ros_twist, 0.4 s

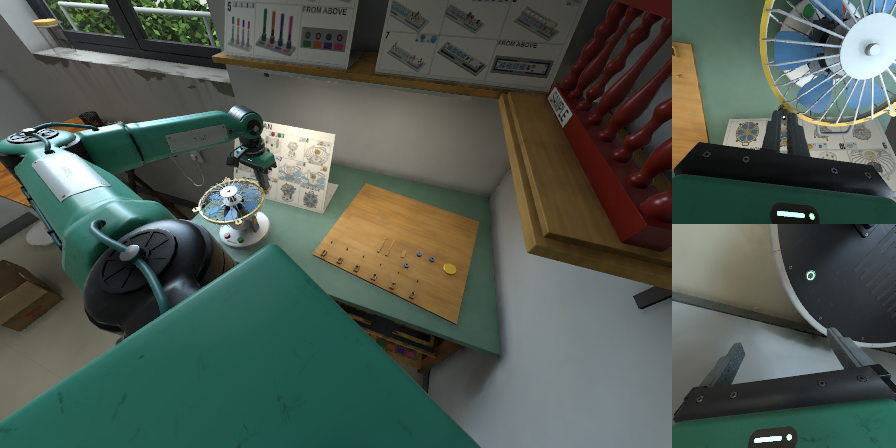R -81 -305 435, 0 1 -100, 64 77 1, 110. L 368 670 966, 1 0 -100, -24 97 0, 9. Base. Head 46 49. Camera 104 57 1473, 46 47 -75, 72 -70 0

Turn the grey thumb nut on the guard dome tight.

right_twist: {linear: {x: 0.000, y: 0.000, z: 0.000}, angular: {x: 0.00, y: 0.00, z: 0.00}}
right_gripper: {position: 0.110}
left_twist: {linear: {x: 0.000, y: 0.001, z: 0.014}, angular: {x: 0.00, y: 0.00, z: 0.45}}
left_gripper: {position: 0.009}
cmd_vel: {linear: {x: 0.000, y: 0.000}, angular: {z: 0.000}}
head: {pan: 0.00, tilt: 0.00}
